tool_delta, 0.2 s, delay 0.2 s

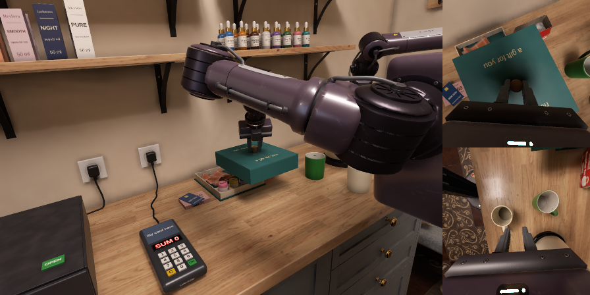R 466 255 880, -12 99 -7, -50 0 87, 25. L 101 306 872, 0 91 42, 100 -1 0, 25. Base. Camera 478, -2 32 95, 100 8 0

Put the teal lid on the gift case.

R500500500 L551425527500501500476 B500500500
